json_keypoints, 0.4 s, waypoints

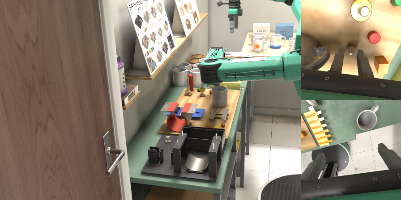R 517 -398 306, 0 0 -100, 0 -100 0, 110. L 536 -61 44, 0 0 -100, 9 -100 0, 26. Base. Camera 69 1851 849, 38 -84 -39, -92 -38 -7
{"right": {"points": [516.9, -398.5, 426.1, 516.7, -333.3, 306.3, 516.7, -463.3, 306.0]}, "left": {"points": [536.4, -61.3, 164.4, 538.1, -84.1, 44.4, 533.9, -38.1, 44.5]}, "base": [0.0, 0.0, 0.000]}

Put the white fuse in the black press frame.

{"right": {"points": [516.6, -398.5, 426.1, 516.5, -333.3, 306.2, 516.5, -463.3, 306.1]}, "left": {"points": [535.2, -60.8, 162.4, 535.8, -70.6, 42.4, 533.9, -50.5, 42.4]}, "base": [0.0, 0.1, 0.000]}
